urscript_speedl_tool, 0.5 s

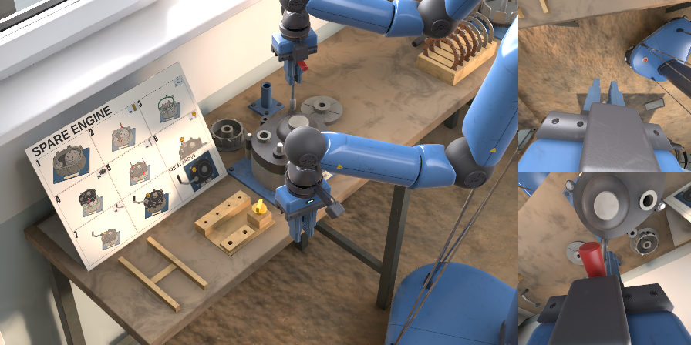R 78 1199 1563, 0 100 0, -93 0 -37, 10. L 80 1215 1090, 0 100 0, 88 0 47, 19. Base. Camera 1402, 0 70 72, 100 0 0

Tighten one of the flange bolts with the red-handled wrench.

speedl(in_tool([-0.002, 0.003, 0.000, -0.01, -0.01, 2.07]), a=5) # right
rq_move(255) # right
speedl(in_tool([0.000, 0.000, 0.000, 0.00, 0.00, 0.00]), a=5) # left
rq_move(205) # left
set_base([0.000, 0.000, 0.000])
